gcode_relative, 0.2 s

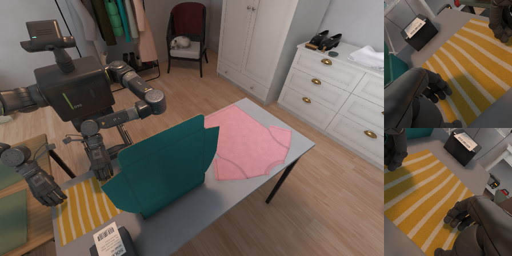R 447 -244 36, -1 5 -100, 98 20 0, 44, tips 14 17 124, 21 77 125, 4 77 125, -12 78 122, -27 79 109. L 449 -69 35, -2 -5 -100, -98 22 0, 45, tips 15 -17 124, 21 -77 125, 4 -77 125, -12 -77 122, -27 -79 109. Base. Camera 1066 26 782, -59 39 -71, 57 82 -1

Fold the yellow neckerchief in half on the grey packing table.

T1 G91 G1 X-0.1 Y-0.1 Z-4.0 A0.0 B0.0 C0.0 S44.2
T2 G91 G1 X-0.6 Y0.3 Z-3.5 A-0.2 B-0.4 C0.0 S44.9
